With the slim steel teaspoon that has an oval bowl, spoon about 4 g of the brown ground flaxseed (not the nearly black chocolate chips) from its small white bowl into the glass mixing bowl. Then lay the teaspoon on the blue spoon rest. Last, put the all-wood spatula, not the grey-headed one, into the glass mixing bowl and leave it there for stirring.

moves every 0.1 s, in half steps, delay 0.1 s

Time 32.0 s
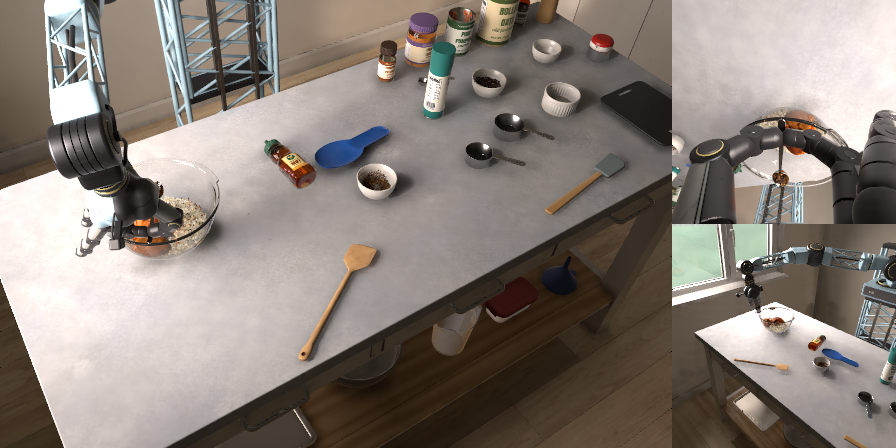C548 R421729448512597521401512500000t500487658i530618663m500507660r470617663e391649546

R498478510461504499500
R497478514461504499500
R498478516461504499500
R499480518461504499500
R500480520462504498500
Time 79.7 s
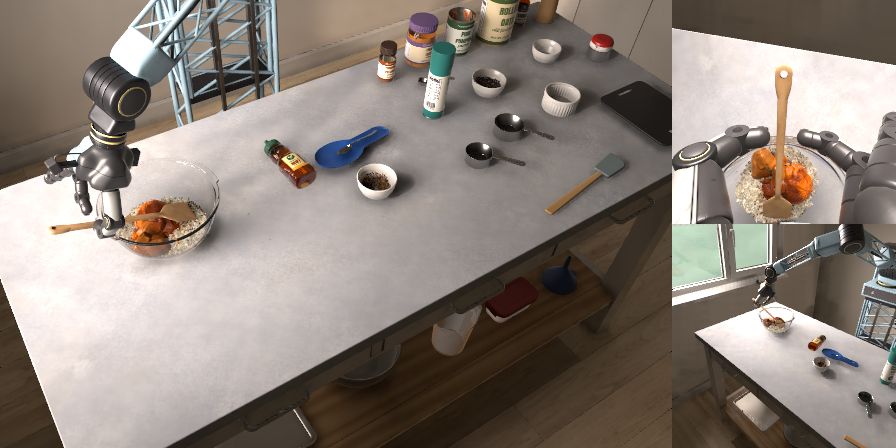C548 R393731458469592478440498580032t500471658i530624657m500526661r470624657e482613550

hold
hold
hold
hold
hold
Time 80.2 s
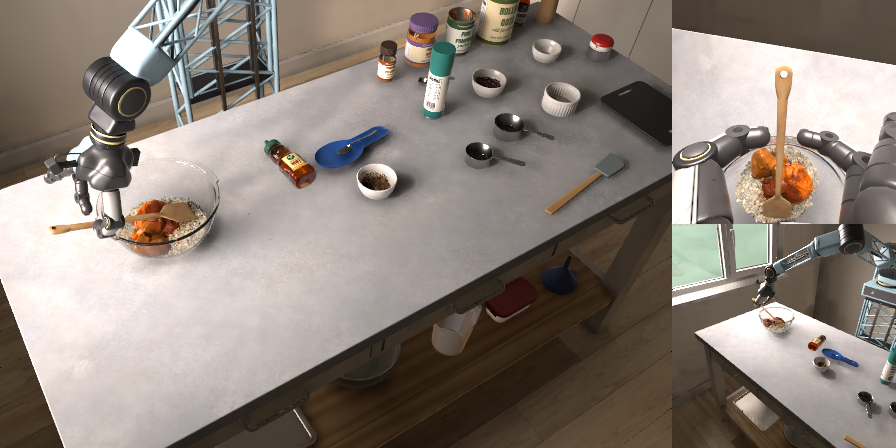C548 R393731458469592478440498580032t500471658i530625657m500526661r470624657e482613550

hold
hold
hold
hold
hold
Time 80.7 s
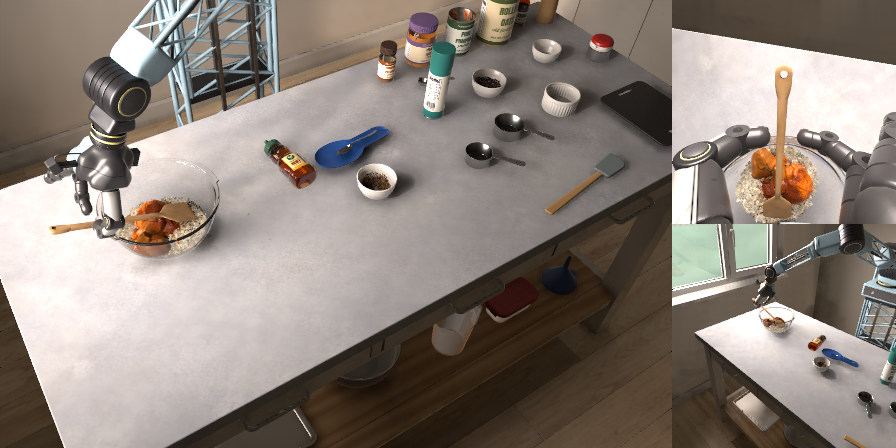C548 R393731458469592478440498580032t500471658i530625657m500526661r470624657e482613550

hold
hold
hold
hold
hold
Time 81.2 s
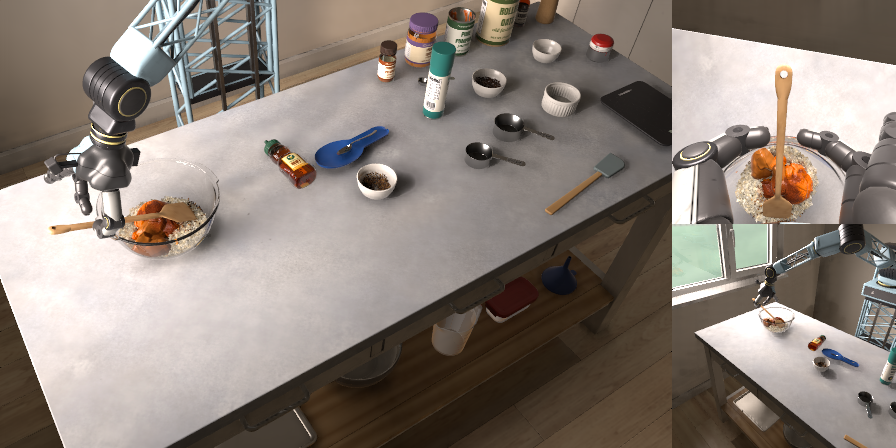C548 R393731458469592478440498580032t500471658i530625657m500526661r470624657e482613550

hold
hold
hold
R500492500t500499500m500501499
R500484500
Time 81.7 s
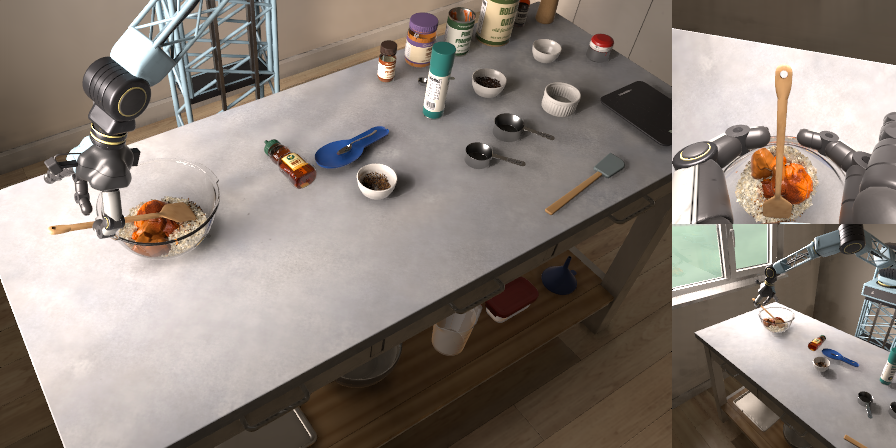C548 R393731458469592478440498580032t500471658i530625657m500526661r470624657e482613550

R500466500t500496500m500505500
R501448502t500498500m500502500
R503432512497496503500t500496500m500504500
R506422524492492508500t500499500m500501500
R512414538488488512500t500496500m500504500
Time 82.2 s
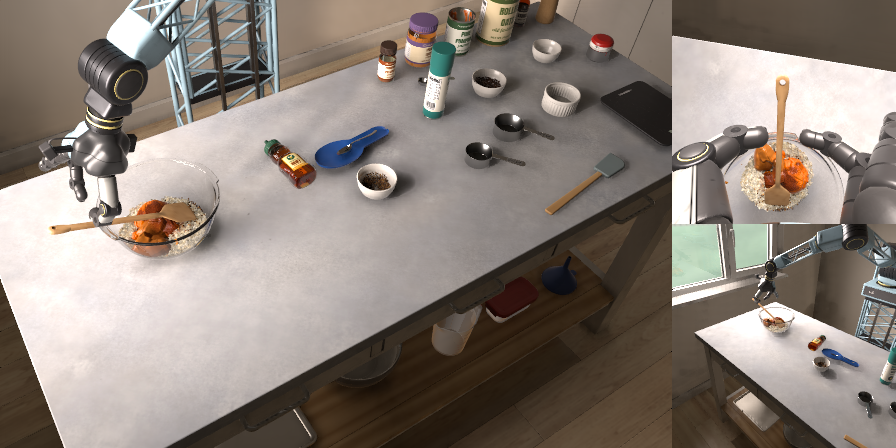C548 R393721458468592477439498579038t500468658i530625657m500530660r470624657e483607553

R514408548487484514500t500499500m500501500
R514408553485484515500t500496501m500504501
R512410554483484516500t500499500m500501500
R513414551485484515500t500496503m500504503
R512420545487486514500t500498502m500500499
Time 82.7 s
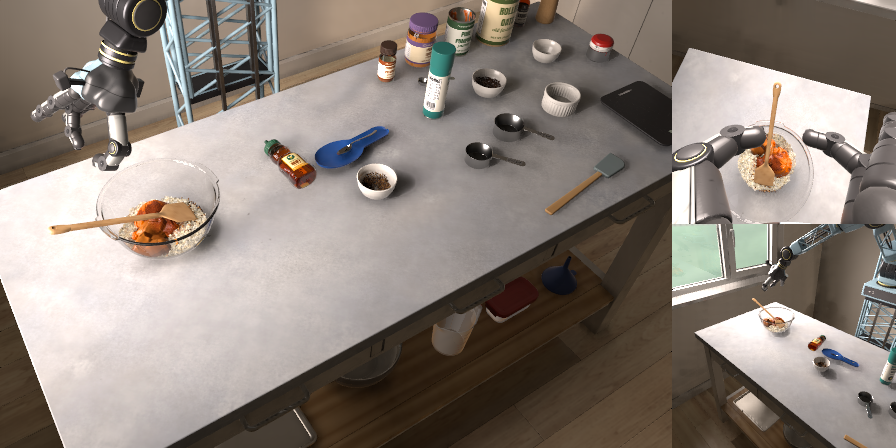C548 R396698469462584461429500570045t500465658i530625657m500534660r470624657e488581573

R508440534489490511500t500496503m500503503
R504464520494494507500t500494507m500506507
R501484508t500492511m500509513
R501496502t500490514m500508513
Rm500505509
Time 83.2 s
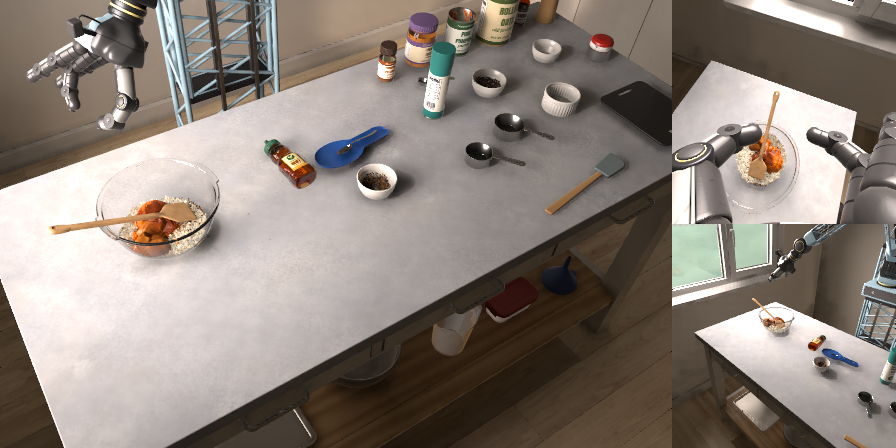C548 R398684477459577451423500564060t500458666i530625657m500541669r470624657e485567587

hold
hold
hold
hold
hold
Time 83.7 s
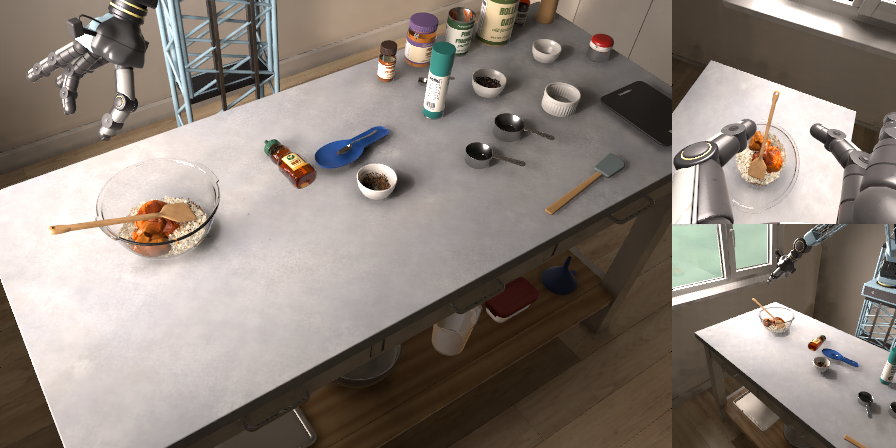C548 R398684477459577451423500564073t500450677i530625657m500546678r470624657e486567587

hold
hold
hold
hold
hold
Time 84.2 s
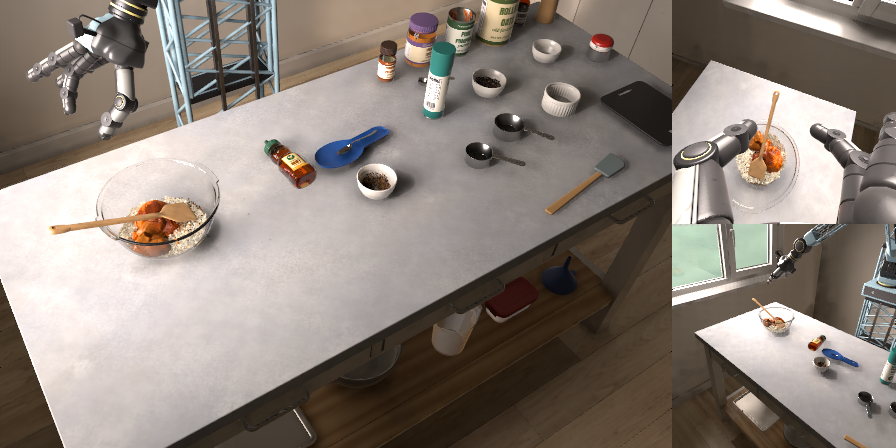C548 R398684477459577451423500564072t500451676i530625657m500546678r470624657e486567587

hold
hold
hold
hold
hold
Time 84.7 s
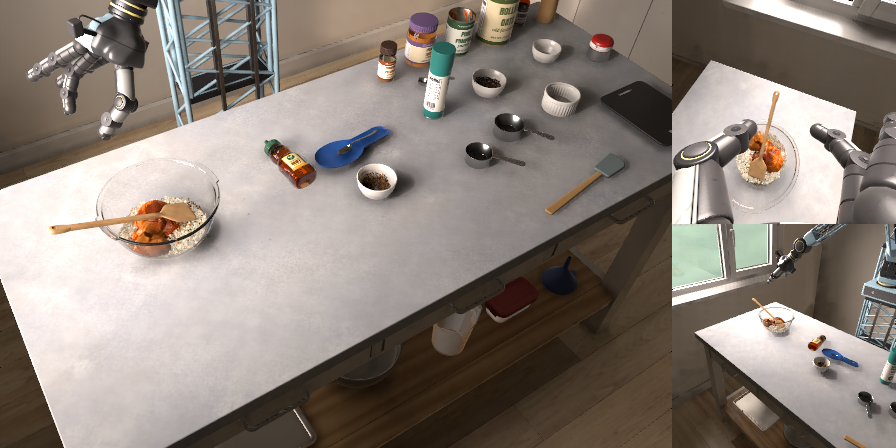C548 R398684477459577451423500564072t500451676i530625657m500546678r470624657e486567587

hold
hold
hold
hold
hold
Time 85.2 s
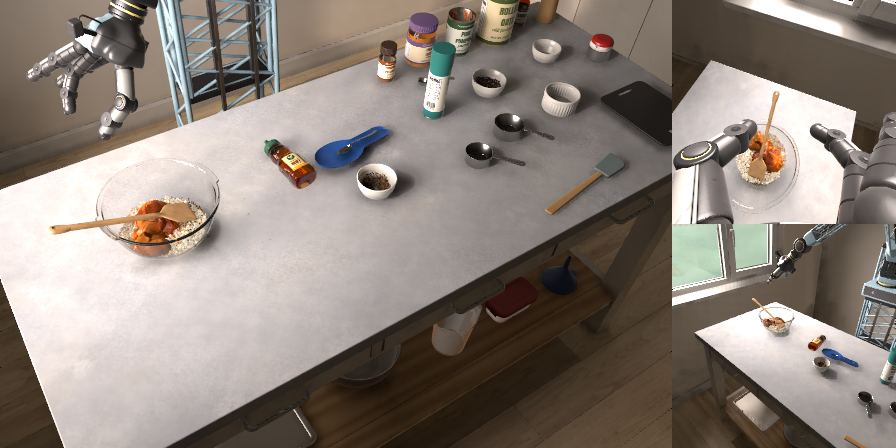C548 R398684477459577451423500564072t500451676i530625657m500546678r470624657e486567587

hold
hold
hold
hold
hold
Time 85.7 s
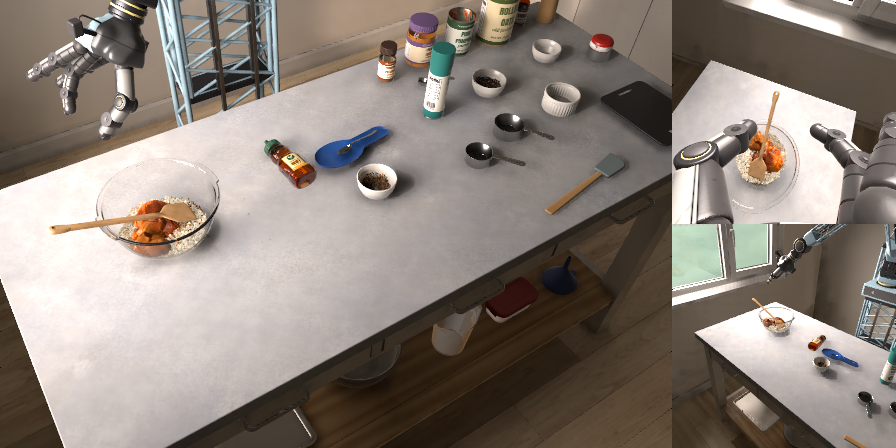C548 R398684477459577451423500564072t500451676i530625657m500546678r470624657e486567587

hold
hold
hold
hold
hold
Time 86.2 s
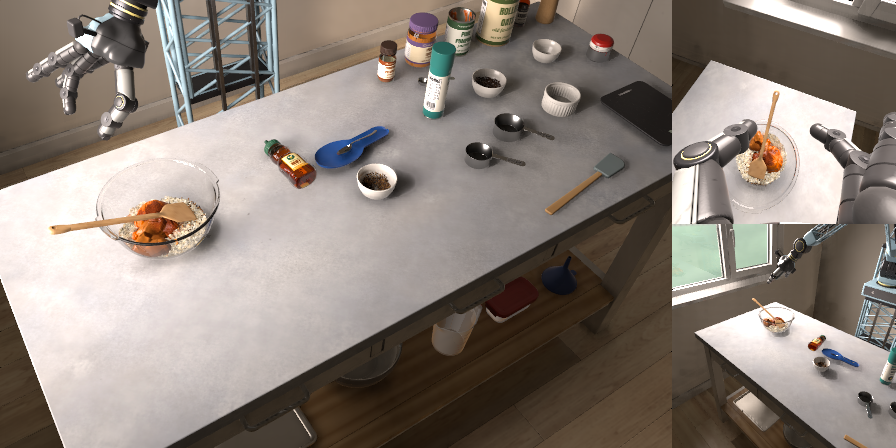C548 R398684477459577451423500564072t500451676i530625657m500546678r470624657e486567587

hold
hold
hold
hold
hold
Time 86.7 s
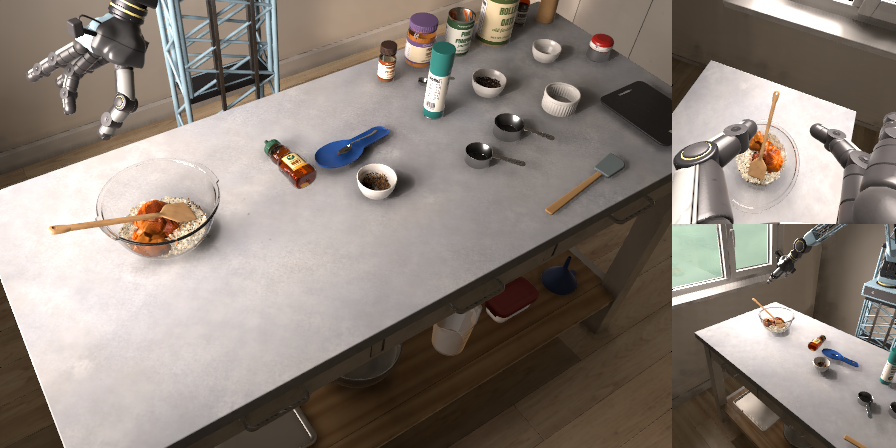C548 R398684477459577451423500564072t500451676i530625657m500546678r470624657e486567587

hold
hold
hold
hold
hold
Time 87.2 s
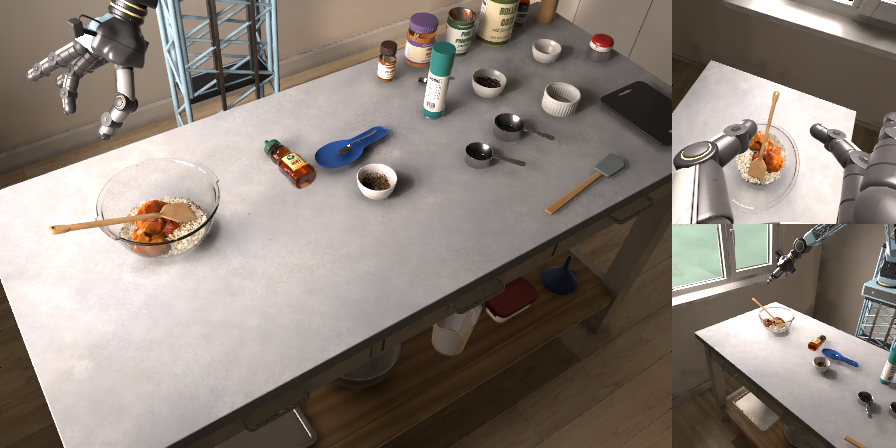C548 R398684477459577451423500564072t500451676i530625657m500546678r470624657e486567587

done
